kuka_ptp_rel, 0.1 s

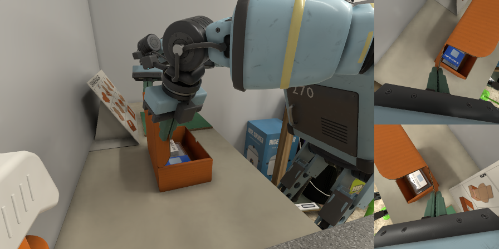R joints 108 42 -73 70 100 -82 -42, 635 -253 195, 15 43 -89, 94 -35 -1, 2. L joints 121 26 -96 71 109 -66 -27, 634 91 195, 16 -42 -90, -94 -35 0, 2. Torso joints 441. Base. Camera 704 481 377, -27 -89 -38, -96 30 -1

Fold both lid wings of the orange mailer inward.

R: PTP_REL {A1 0.06, A2 1.10, A3 -0.64, A4 4.07, A5 -2.73, A6 1.76, A7 9.26}
R: GRIP(0.0)
L: PTP_REL {A1 1.95, A2 0.68, A3 -2.36, A4 5.00, A5 -4.23, A6 2.53, A7 13.05}
L: GRIP(0.0)
